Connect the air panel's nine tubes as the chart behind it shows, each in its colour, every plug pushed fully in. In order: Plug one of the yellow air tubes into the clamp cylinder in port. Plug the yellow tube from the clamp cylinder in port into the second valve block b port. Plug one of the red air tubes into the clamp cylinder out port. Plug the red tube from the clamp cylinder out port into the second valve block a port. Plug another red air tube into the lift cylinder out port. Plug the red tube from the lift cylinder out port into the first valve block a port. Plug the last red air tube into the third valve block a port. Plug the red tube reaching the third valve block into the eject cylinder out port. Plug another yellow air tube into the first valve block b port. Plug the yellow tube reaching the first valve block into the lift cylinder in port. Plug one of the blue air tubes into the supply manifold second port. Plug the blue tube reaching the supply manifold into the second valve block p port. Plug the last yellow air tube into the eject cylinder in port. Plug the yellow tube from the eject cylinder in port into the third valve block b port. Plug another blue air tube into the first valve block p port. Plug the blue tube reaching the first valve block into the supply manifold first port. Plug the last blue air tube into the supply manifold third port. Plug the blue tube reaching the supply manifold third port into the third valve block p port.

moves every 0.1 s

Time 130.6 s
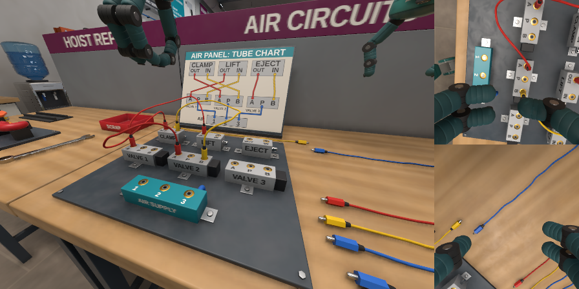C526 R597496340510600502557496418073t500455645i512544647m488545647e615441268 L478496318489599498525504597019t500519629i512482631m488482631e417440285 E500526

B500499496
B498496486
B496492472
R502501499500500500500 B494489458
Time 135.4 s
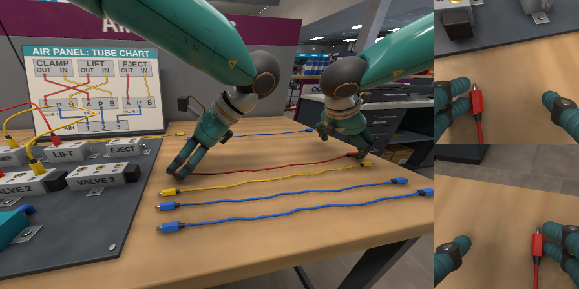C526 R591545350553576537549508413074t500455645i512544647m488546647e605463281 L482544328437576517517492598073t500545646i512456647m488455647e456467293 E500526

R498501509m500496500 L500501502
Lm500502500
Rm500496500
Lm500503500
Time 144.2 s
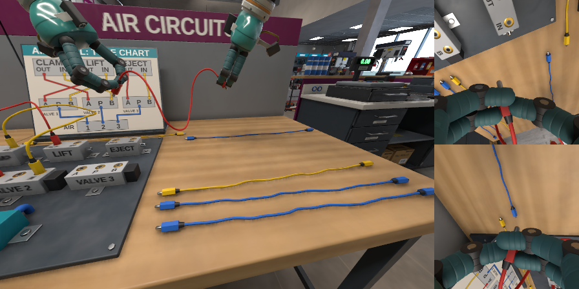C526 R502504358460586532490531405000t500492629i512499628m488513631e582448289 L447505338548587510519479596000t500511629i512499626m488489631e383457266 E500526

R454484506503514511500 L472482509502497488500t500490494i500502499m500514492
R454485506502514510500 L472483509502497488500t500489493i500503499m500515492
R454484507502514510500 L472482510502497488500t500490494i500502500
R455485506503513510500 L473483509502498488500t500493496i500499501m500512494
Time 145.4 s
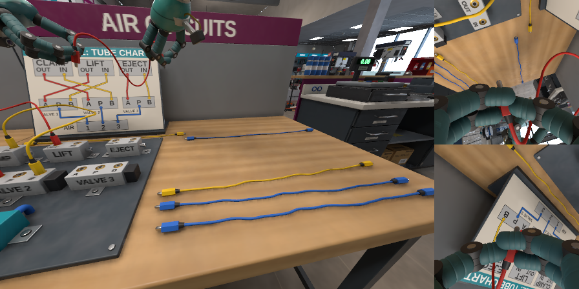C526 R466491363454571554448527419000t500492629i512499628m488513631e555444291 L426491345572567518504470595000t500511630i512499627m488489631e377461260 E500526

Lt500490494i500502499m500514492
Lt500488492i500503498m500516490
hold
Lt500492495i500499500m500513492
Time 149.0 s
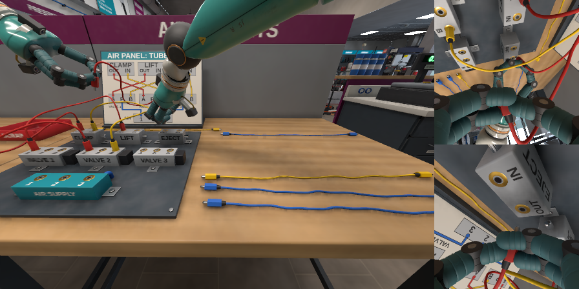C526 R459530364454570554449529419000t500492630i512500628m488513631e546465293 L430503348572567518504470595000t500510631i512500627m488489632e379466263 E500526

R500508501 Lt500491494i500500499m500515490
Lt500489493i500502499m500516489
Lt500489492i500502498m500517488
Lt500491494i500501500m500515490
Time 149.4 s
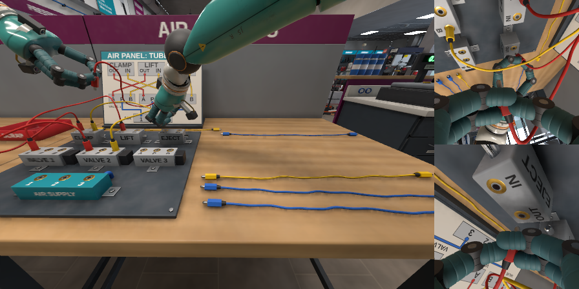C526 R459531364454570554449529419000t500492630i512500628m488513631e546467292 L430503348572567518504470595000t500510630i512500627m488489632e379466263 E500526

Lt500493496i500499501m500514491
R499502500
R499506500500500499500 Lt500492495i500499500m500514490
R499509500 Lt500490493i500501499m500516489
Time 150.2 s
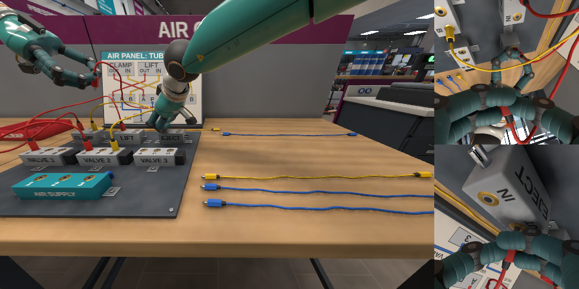C526 R459535364454571554449529419000t500492630i512499628m488513631e544470292 L430503348572567518504470595000t500510631i512500627m488489631e379466263 E500526

R503504497t500513492i500493495m500482488
R504504495t500514491i500492494m500481487 Lt500492495i500500499
R505504495t500515490i500491493m500480487 Lt500490493i500501499m500516489
R505505496499500499500 Lt500488492i500503498m500517488
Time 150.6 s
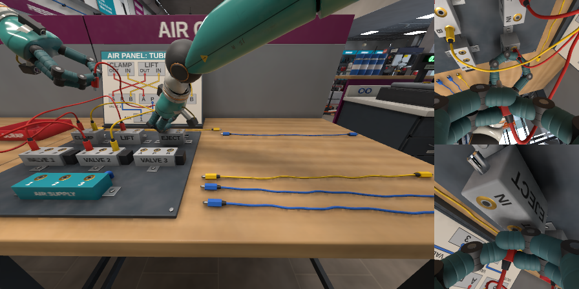C526 R460535363454570554449529419000t500492630i512499629m488513631e546468293 L430504348572567518504470595000t500510631i512500627m488489631e379466263 E500526

R504506495498500497500 Lt500492495i500500501m500514491
R504508496495500495500 Lt500493496i500499501
R503510497492500494500 Lt500493495
R503511497491500493500 Lt500492495
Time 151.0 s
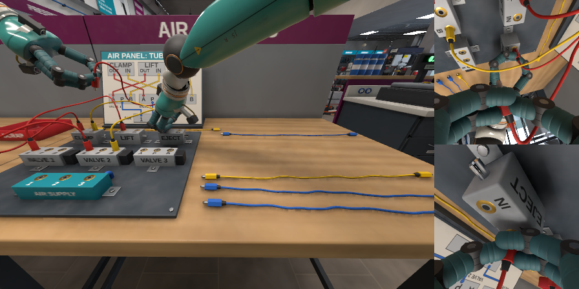C526 R460536362458576549450526417000t500491630i512498629m488513631e544468292 L430504348572567518504470595000t500510631i512500627m488489631e379466263 E500526

R503513496490500492500 Lt500490493i500501499m500516489
R503513496492500493500 Lt500488492i500503498m500517488
hold
Rt500518486m500483491 Lt500490493i500501499m500515489
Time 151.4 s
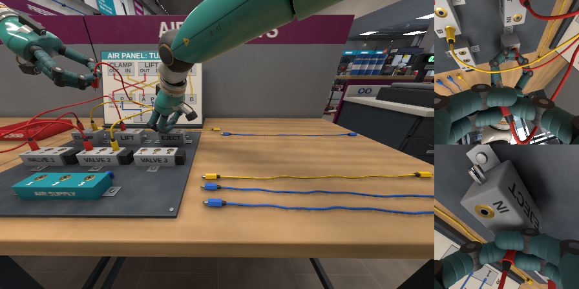C526 R461537362463582544452523416000t500491630i512498629m488513631e539470291 L430504348572567518504470595000t500510631i512500627m488489631e379466263 E500526

Lt500493495i500498501m500514491
Rt500517487i500493493
R502508497t500509494i500496497m500491496
R502505497t500499500i500501500m500499500 Lt500492495i500501500
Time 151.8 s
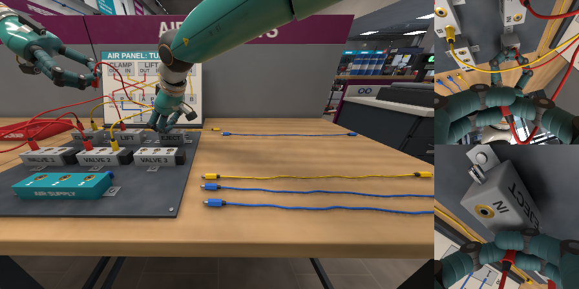C526 R461537362463582544452523416000t500490630i512498629m488513631e538470291 L430504348572567518504470595000t500511631i512499627m488489631e379466263 E500526

R501503498t500498500i500502500m500501500 Lt500490493i500502499m500515489
R500501499t500497500i500504500m500503500 Lt500488492i500503498m500517488
R500499500t500496500i500505500m500504499
R499498501t500492501i500516502m500508500
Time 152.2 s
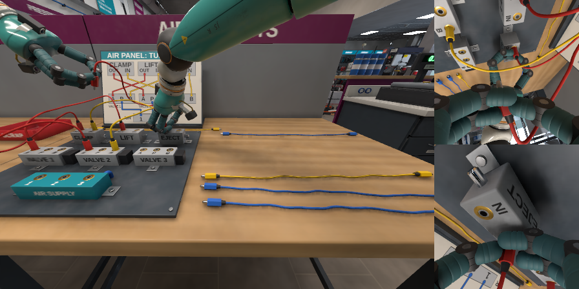C526 R461537362464583543452523415006t500486630i512502628m488517631e538470291 L430503348572567518504470595000t500510630i512500626m488489631e379466263 E500526

R499496501t500493500i500518502m500506500 Lt500492495i500499501m500514491
R500496500t500496499i500513502m500502500 Lt500493495
R502491498500500501500m500498500 L501501499500499500500
R504485496 L503502498500498500500t500492494m500514490
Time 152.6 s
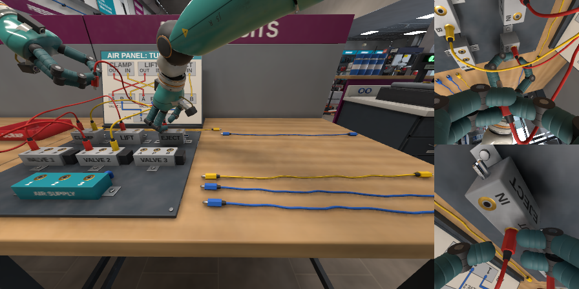C526 R461534361463583543452523415020t500481630i512517631m488520631e539468291 L430503348572567519503470595000t500511630i512500627m488489631e379466262 E500526

R506477493501500501500i500501500 L510502494500493501500t500490493i500501499m500515489
R508471490 L519502488499486501500t500488492i500502498m500517488
R509465489 L528503481498480501500i500502499
R509460488 L534505477497476502500t500487492i500503499
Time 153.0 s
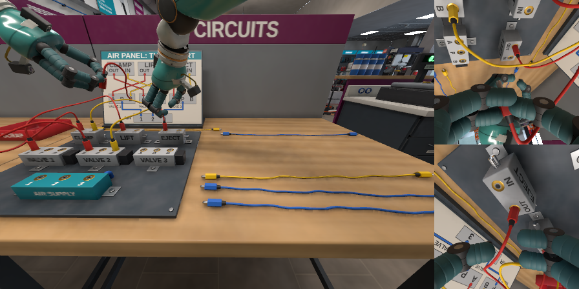C526 R464522358463582544452524416020t500481630i512518631m488519631e547457292 L438504343566568531485471595000t500511630i512500626m488489631e373462254 E500526

R510463486499498500500 L534505478497477501500t500488492i500502499e494474484
R510473484500496501500 L530505481498480500500t500487490i500503498m500518487
R511481483501494502500 L526506484498482500500t500485489i500504497m500519486
R514486477502489503500e536485497 L523514488498485500500t500486490i500503498m500518487
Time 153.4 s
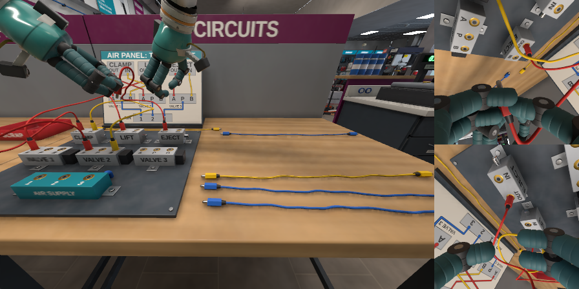C526 R469508350458580542458524413020t500481630i512518631m488518631e558447292 L452507335551570550455473585000t500510630i512501626m488489631e372453250 E500526

R519492466503483505500 L519526494499489500500t500488492i500501499m500517488
R523498458503480506500 L514537499499493500500t500492495i500498501m500514491
R524499456503478507500 L509543504t500493495
R523499456503478507500 L504542505t500491494i500499500m500515490
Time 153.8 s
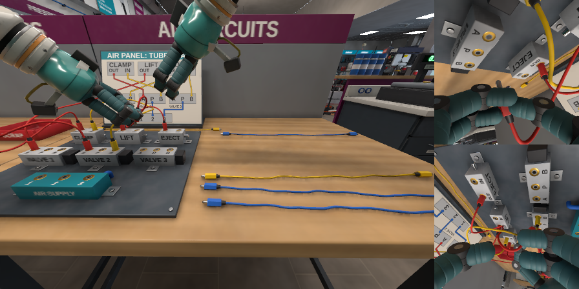C526 R479505331440573531483526405020t500481630i512518631m488518631e580445289 L457523335547571553448474581000t500510630i512501626m488489631e375459256 E500526

R522500457503478506500 L502537503t500489493i500501500m500516489
R519500463503482505500 L501526502t500488492i500501499m500517488e503513506
R513500473502487504500 L500515501e502507503
R507500485501491503500 L499507501e501503501
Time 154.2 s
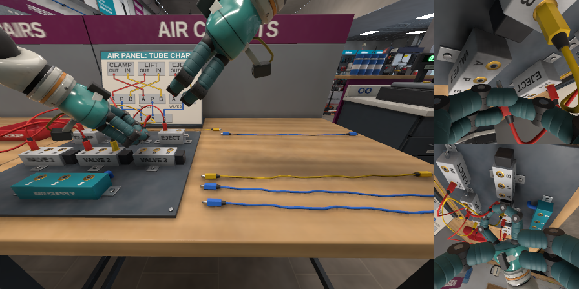C526 R486505317429567519503530405020t500481630i512518631m488518631e597449284 L458533335547571553448474581000t500510630i512501626m488489631e376465259 E500526

R503501494 L499504500500499500500t500487490i500502499m500514493
hold
hold
Lt500488492i500501500m500513494
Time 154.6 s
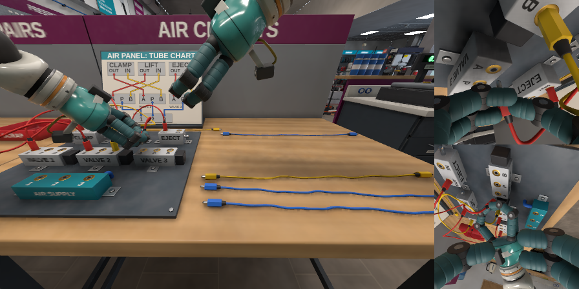C526 R486505316428567517505530405020t500481630i512518631m488518631e599451283 L458533335546571553447474581000t500510630i512500626m488489632e376466259 E500526

L501504499t500491494i500499501m500511495
L501508499
L500509499t500490493i500501500m500512494
L500507500500500499500t500488492i500502499m500514493
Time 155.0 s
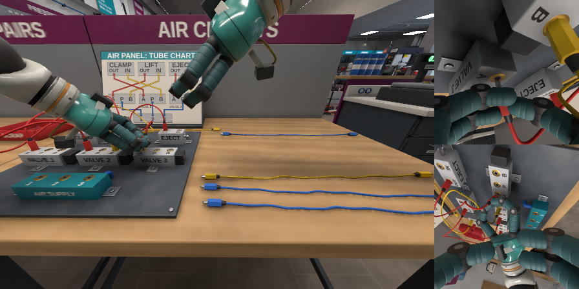C526 R486505316428567517505530405020t500481630i512518631m488518631e598451283 L458536335546571553447474581000t500510630i512500627m488489632e376468259 E500526

L500506500t500487490i500503498m500515492
L500506499t500488492i500502499m500514493
L498505498t500490493i500501500m500513494
L497505496t500488492i500502499m500514493
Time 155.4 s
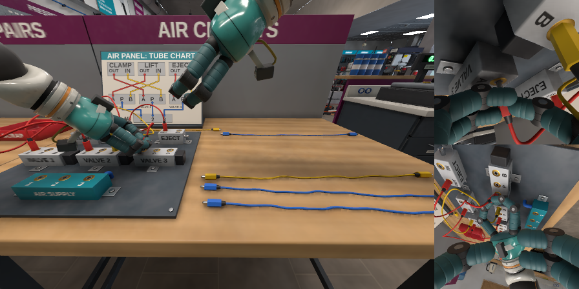C526 R486505316428567517505530405020t500481630i512518631m488518631e598451283 L458537335547570554447474581000t500510630i512500627m488489632e376469259 E500526

L496505495t500486490i500503498m500515492
L495505495t500485489i500504497m500517491
L494506494t500483488i500506497m500518490
L494506494t500482486i500507496m500519489
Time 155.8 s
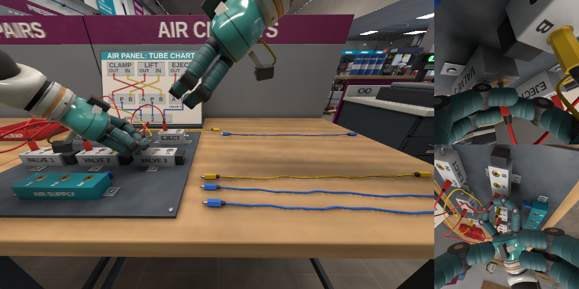C526 R486505316428567517505530405020t500481630i512518631m488518631e598451283 L457537334547570554447474581000t500510631i512502627m488489632e375469258 E500526

L494507494497500502500
L494509495495500504500m500520488
L495510496493500506500t500481486
L496512496491499507500
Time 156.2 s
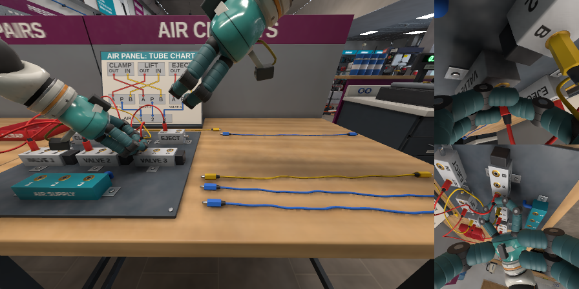C526 R486505316428567517505530405020t500481630i512518631m488518631e598451283 L456538333544575550449476582000t500510631i512502627m488488633e376467259 E500526

L496513496490499508500
R499500501 L496514495491500507500e509495511
L496511496494500505500
hold
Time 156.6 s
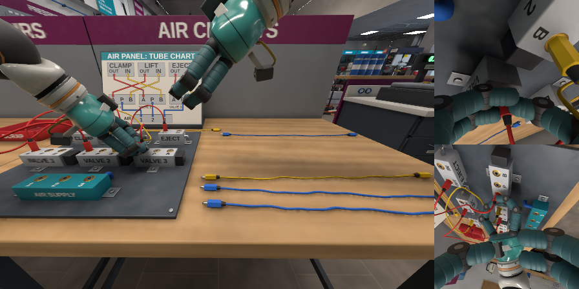C526 R486506316428567517505530405020t500481630i512518631m488518631e598451283 L456539333538581544450478584000t500510631i512502627m488488633e379465263 E500526

L496511495
hold
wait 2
L497509496m500518489
L498506497t500487490i500500499m500514492
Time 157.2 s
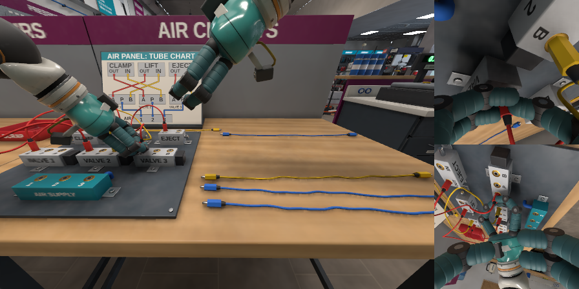C526 R486506316428567517505530405020t500481630i512518631m488518631e598451283 L456539333538582543450479584000t500510631i512502627m488488633e379465263 E500526

L499504498t500499497i500488502m500503496
L500502499t500508499i500485503m500495498
L500500499t500509499i500486503m500493498
R500498500 L501497501t500509500i500488502m500493499
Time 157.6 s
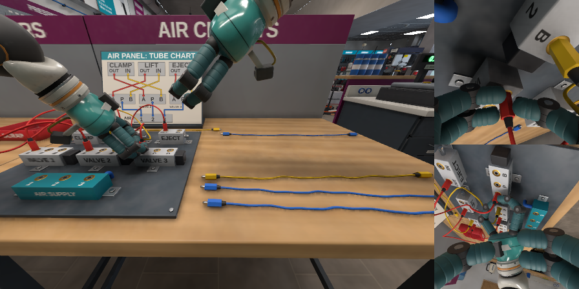C526 R486505316428567517505530405020t500481630i512518631m488518631e598451283 L456539333537583542450480584012t500516629i512489629m488485630e380464264 E500526

R501493500 L501496501t500504500m500497500
R504487501500500499500 L500494500501500499500t500501500
R514483503500498496500 L498489497t500499500
R526484506499497493500 L495483494501500499500
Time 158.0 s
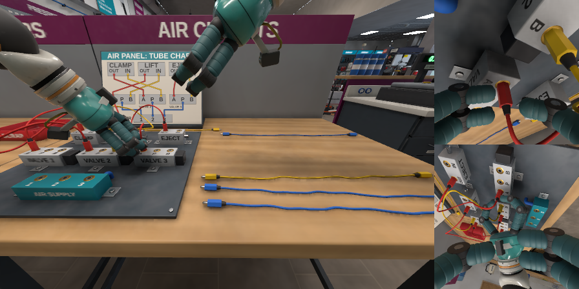C526 R489500317430569517507530405020t500481630i512518631m488518631e600448282 L456536333538582543450479584021t500520629i512482630m488482630e379463262 E500526

R537490508499496490500 L493476491
R544496510499495489500 L492470490
R547499511499494488500 L492463489500501500500
R548500511499494487500 L492460489
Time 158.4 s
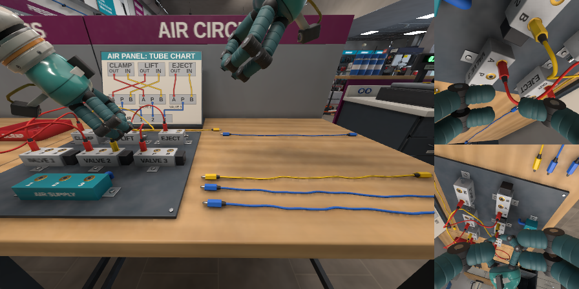C526 R508497321440579512518528406020t500481630i512518631m488518631e607447277 L453523328538581544450478584020t500519629i512482630m488482630e375456256 E500526

R547499511500495487500e510492490 L496461490498503503500e497478489
R547500511500495487500e508491491 L502466491496506506500
R548500511499495487500 L512475492494511510500
R547499511499495488500 L520483493492515514500
